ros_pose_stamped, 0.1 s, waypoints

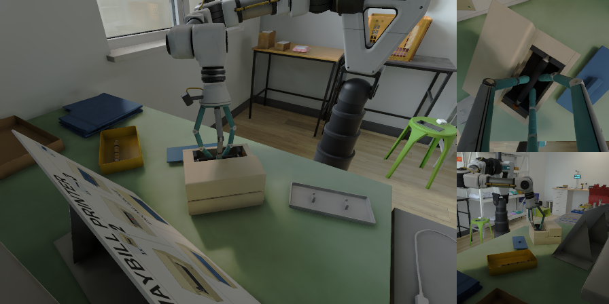R 597 -205 72, 17 19 -97, -62 -74 -26, 24, tips 0 -15 199, 17 10 199, -18 9 198. Camera 986 122 455, -65 -49 -58, -61 79 2
pose: {position: {x: 0.5973, y: -0.2054, z: 0.0721}, orientation: {x: -0.932, y: 0.339, z: -0.049, w: 0.121}}
gripper: {position: 0.0236}
thumb: {thumb_x: 0.0000, thumb_y: -0.0148, thumb_z: 0.1990}
index: {index_x: 0.0173, index_y: 0.0097, index_z: 0.1991}
middle: {middle_x: -0.0177, middle_y: 0.0092, middle_z: 0.1984}

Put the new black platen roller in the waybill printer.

pose: {position: {x: 0.5970, y: -0.2051, z: 0.0712}, orientation: {x: -0.932, y: 0.339, z: -0.048, w: 0.120}}
gripper: {position: 0.0283}
thumb: {thumb_x: 0.0000, thumb_y: -0.0181, thumb_z: 0.1994}
index: {index_x: 0.0196, index_y: 0.0107, index_z: 0.1992}
middle: {middle_x: -0.0202, middle_y: 0.0101, middle_z: 0.1990}
